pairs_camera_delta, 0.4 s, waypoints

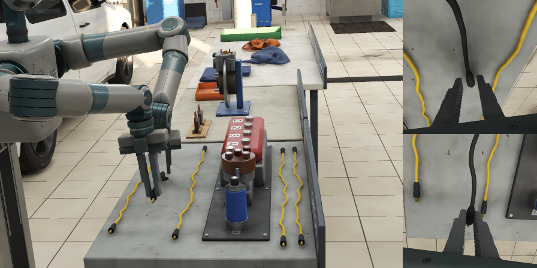R -129 156 1669, 16 96 22, 97 -12 -20, 15. L -131 122 2086, 1 70 71, -99 9 -9, 28. Base. Camera 766, -6 -95 -30

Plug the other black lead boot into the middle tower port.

R: position x=+0 y=+0 z=+0 rotation rx=+0.0 ry=+0.0 rz=-0.1 grip=-15 | L: position x=-1 y=+12 z=+11 rotation rx=-0.1 ry=+0.0 rz=+0.0 | base forward=+0 left=+0 turn_left=+0.0
